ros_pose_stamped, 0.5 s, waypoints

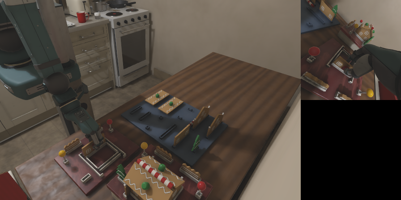R 32 488 926, 0 4 -100, -3 100 4, 20, tips 15 29 124, 24 64 125, 6 64 125. Base. Camera 217 941 1456, -58 -55 -61, -69 72 0
pose: {position: {x: 0.0322, y: 0.4885, z: 0.9255}, orientation: {x: -0.017, y: 1.000, z: 0.019, w: 0.003}}
gripper: {position: 0.0196}
thumb: {thumb_x: 0.0150, thumb_y: 0.0294, thumb_z: 0.1239}
index: {index_x: 0.0239, index_y: 0.0643, index_z: 0.1252}
middle: {middle_x: 0.0059, middle_y: 0.0638, middle_z: 0.1249}
base: {forward: 0.0000, left: 0.0000, turn_left: 0.000}

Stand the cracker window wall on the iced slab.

pose: {position: {x: 0.0440, y: 0.5226, z: 0.9732}, orientation: {x: -0.016, y: 1.000, z: 0.019, w: 0.004}}
gripper: {position: 0.0237}
thumb: {thumb_x: 0.0150, thumb_y: 0.0274, thumb_z: 0.1239}
index: {index_x: 0.0239, index_y: 0.0663, index_z: 0.1252}
middle: {middle_x: 0.0059, middle_y: 0.0668, middle_z: 0.1249}
base: {forward: 0.0006, left: 0.0000, turn_left: -0.001}
